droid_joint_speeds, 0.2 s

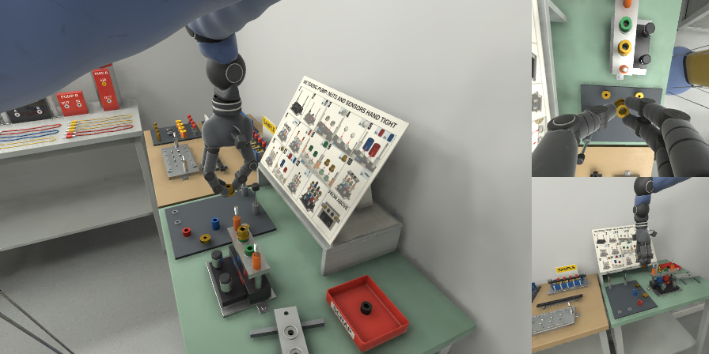R joints 120 39 -118 122 -70 17 10, 635 -183 1037, -5 3 -100, -93 35 5, 9, tips 0 -17 176, 15 16 178, -15 14 178. Torso joints 705. Camera 284 -696 1435, 57 63 -53, 73 -68 -2

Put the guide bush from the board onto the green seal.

[0.24, 0.37, -0.07, 0.18, -0.16, 0.11, -0.22, 1.00, 0.000, 0.000, 0.000, 0.000, 0.000, 0.000, 0.000, 0.000, 0.000, -0.003]
